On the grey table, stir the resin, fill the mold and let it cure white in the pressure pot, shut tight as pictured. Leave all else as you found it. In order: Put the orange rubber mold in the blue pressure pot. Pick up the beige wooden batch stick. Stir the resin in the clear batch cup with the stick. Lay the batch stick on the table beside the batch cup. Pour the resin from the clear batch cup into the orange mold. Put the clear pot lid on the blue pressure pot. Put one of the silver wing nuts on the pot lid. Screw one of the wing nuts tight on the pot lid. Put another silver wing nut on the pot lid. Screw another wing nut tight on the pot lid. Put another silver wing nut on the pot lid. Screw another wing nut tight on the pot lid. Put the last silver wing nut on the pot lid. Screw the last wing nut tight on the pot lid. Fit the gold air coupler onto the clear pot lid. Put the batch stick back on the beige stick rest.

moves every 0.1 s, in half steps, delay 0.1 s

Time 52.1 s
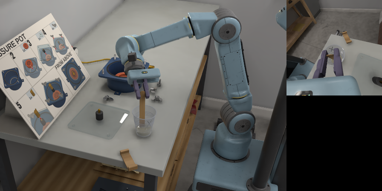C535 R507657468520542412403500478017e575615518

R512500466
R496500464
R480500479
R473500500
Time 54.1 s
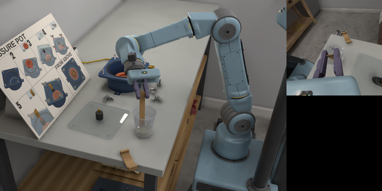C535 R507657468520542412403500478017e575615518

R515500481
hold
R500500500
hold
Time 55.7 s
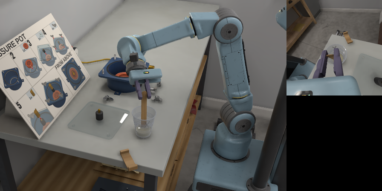C535 R508658467520542412403500477017e576614517

R498500465
R480500479
R473500500
R478500524
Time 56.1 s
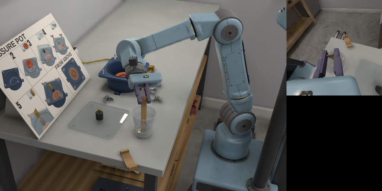C535 R507657461521543412403500477017e575614516

R488500536
R505500534
R518500520
R525500497
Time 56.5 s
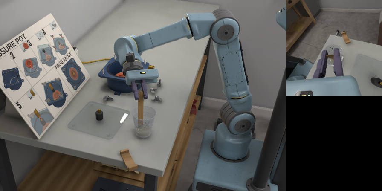C535 R506658468520542412403500477017e574615517

R523500479
R512500466
R495500466
R480500479
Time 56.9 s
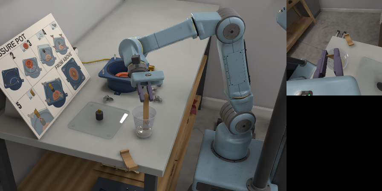C535 R509657463521543412403500477017e577614517

R473500500
R479500522
R488500534
R505500534
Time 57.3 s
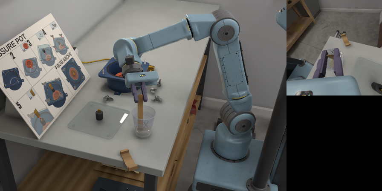C535 R505658464521543412403500477017e573615516

R518500520
R527500500
R523500479
R510500465
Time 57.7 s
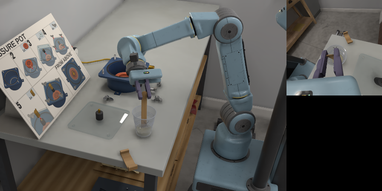C535 R509658467520542412403500478017e576614518

R496500464
R482500480
R475500501
R476500523
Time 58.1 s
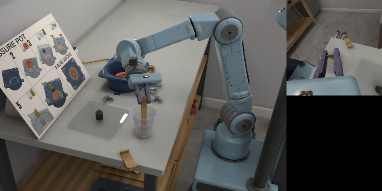C535 R507657461521543412403500477017e575614516

R486500536
R505500532
R520500521
R527500498
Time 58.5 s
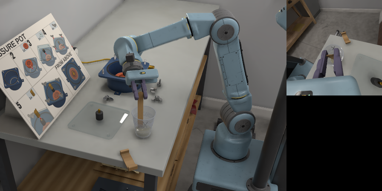C535 R506658468520542412403500478017e573615517

R525500479
R510500465
R495500466
R480500481
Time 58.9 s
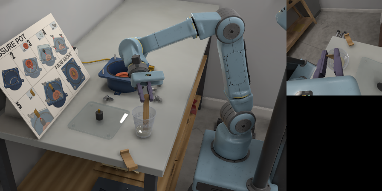C535 R509657463521543412403500477017e577614517

R475500501
R479500522
R488500534
R505500534
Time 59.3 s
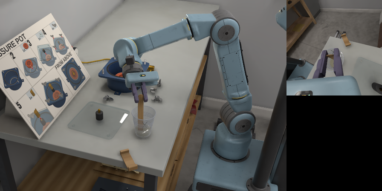C535 R505658464521543412403500477017e573615516

R518500522
R527498500
R523500479
R510500465
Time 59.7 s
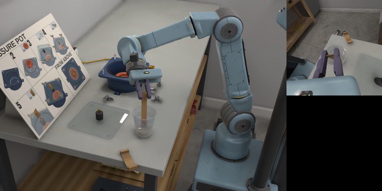C535 R509657467520542412403500477017e576614518

R496500464
R482502482
R473500500
R477500521
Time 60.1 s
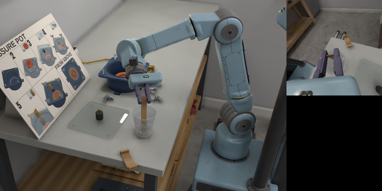C535 R507658462521543412403500477017e575614516

R488500534
R505500534
R518500520
R527500498
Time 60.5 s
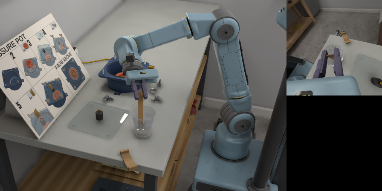C535 R506658468520542412403500477017e573615518

R524500483
R514500483
hold
hold
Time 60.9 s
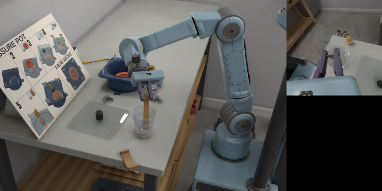C535 R510658465520543412403500477017e578614518

hold
hold
R499500487
R497500477
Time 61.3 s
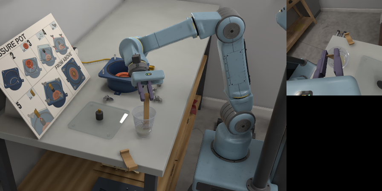C535 R510658465520543412403500477017e578614518

R485500484
R475500503
R479500522
R490500535
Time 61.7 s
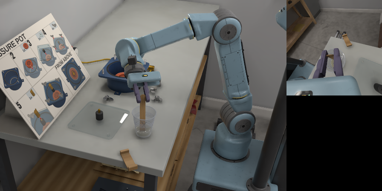C535 R506658463521543412403500477017e575615517

R505500534
R518500522
R527500500
R523500479
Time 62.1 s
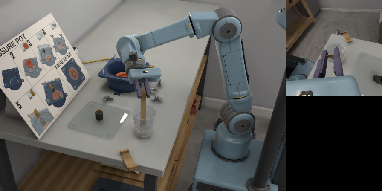C535 R508657469520542412403500478017e576614518

R512500464
R496500464
R480500479
R473500502
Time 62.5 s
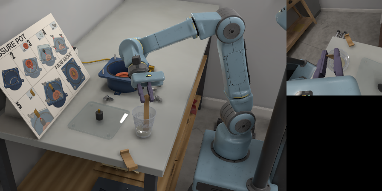C535 R509658462521543412403500477017e577614517

R478500524
R488500534
R505500532
R518500522
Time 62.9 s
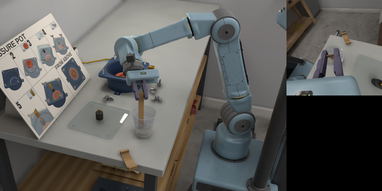C535 R506657467520543412403500478017e574615518

R527500500
R525500481
R515500481
hold
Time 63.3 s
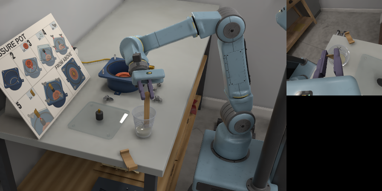C535 R511657467521543412403500477017e578614518

hold
hold
R498484500
R496464501
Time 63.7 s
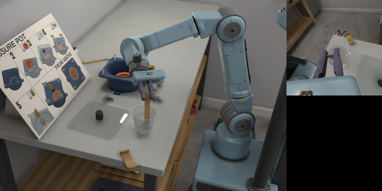C535 R511657466521543412403500477017e578613518

R494440501
R490420500
R494406501
R500408498502498502500
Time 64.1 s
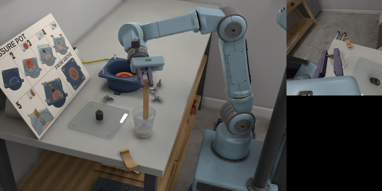C535 R509643466521543412403500477017e579613518

R515446487518486510500
R528490474538474521500
R536518465551466528500
R538522466557464529500
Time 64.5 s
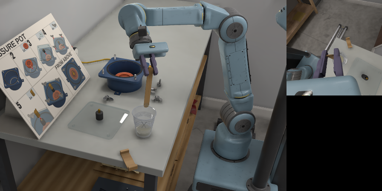C535 R513634463526561425407495464017e579613517

R538522466559464531500
R536522467558464535500
R534520469555464539500
R532518466552464542500
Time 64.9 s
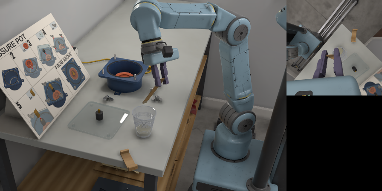C535 R520639457523588460420494441017e580614511

R532516466545464547500
R530514466542464550500
R529512461539464556500
R527512461537464555500
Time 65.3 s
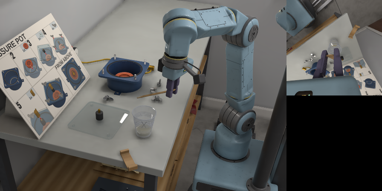C535 R527642449496600497442495419017e585613506

R526520465532466550500
R521532470527472543500
R515556479518480531500
R509580486510488519500
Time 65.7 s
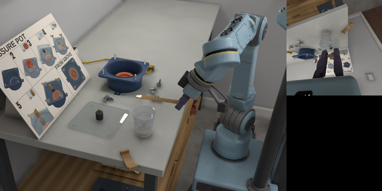C535 R533647442457589514466498406017e593612506

R505600495
R502608498
R500612500500500500500
R500612500
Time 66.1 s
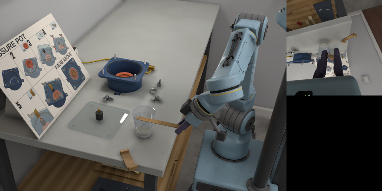C535 R534667440449584516471500404017e593612505

R500602500
R500586500
R502562498
R502536500500500500510
